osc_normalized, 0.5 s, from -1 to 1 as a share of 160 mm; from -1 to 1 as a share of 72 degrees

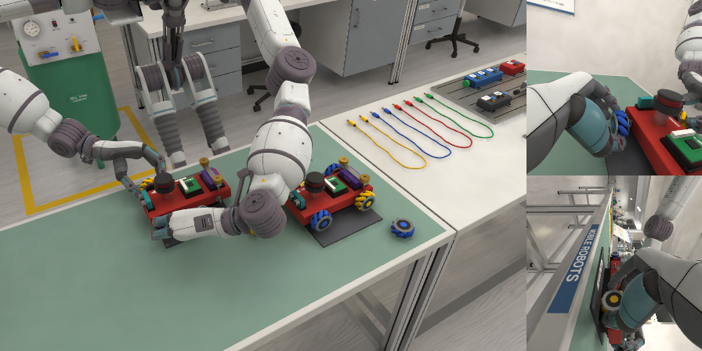R 474 -302 42, 85 14 -50, -2 97 25, 45, tips 21 23 153, 34 87 154, 8 91 155. L 662 -300 47, -70 -20 -69, -2 97 -25, 45, tips 21 -24 153, 34 -92 155, 9 -88 154. Base. Camera 1369 -455 780, -67 38 -64, 50 86 -1

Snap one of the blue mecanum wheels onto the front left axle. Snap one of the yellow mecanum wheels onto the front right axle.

[0.060, 0.004, 0.003, 0.000, 0.000, 0.000, 0.48, 0.000, 0.000, 0.000, 0.000, 0.000, 0.000, 0.000, 0.000, 0.000, -0.059, 0.000, -0.001, 0.000, 0.000, 0.000, 0.50, 0.009, 0.003, -0.005, -0.004, 0.008, -0.004, 0.000, 0.000, 0.000, 0.000, 0.000, 0.000]
